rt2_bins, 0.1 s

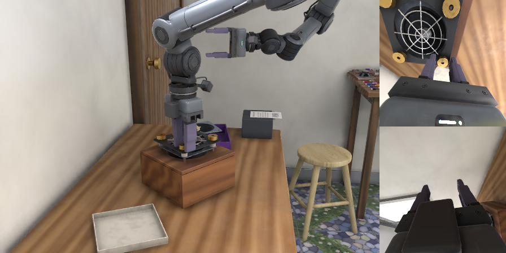R 505 -100 345, 95 33 0, 0 0 -100, 70. L 471 351 152, 0 0 -100, -79 62 0, 35. Base. Camera 219 1211 508, 25 -91 -33, -97 -26 -2

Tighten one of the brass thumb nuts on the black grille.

0 128 128 128 128 128 128 66 128 128 128 128 128 128 251 128 128 128
